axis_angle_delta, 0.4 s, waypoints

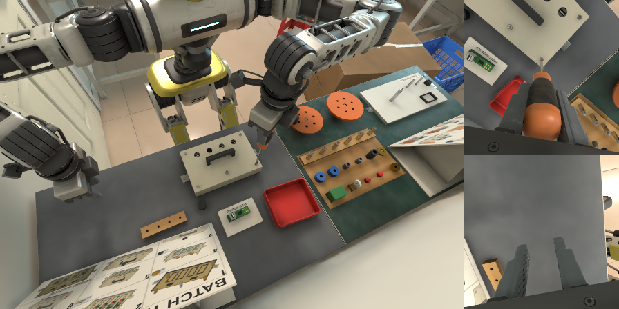R 292 -391 912, 0 0 -100, -100 9 0, 30. L 394 19 1007, 0 0 -100, -40 92 0, 29. Base. Camera 607 -212 1451, -40 26 -88, 48 88 5

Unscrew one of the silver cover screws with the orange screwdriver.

right position: 0.0 0.0 0.0
left position: 0.0 -0.1 -0.1; rotation: 0.00 0.00 -1.00 53.4; gripper: 0.1
base: 0.0 0.0 0.0
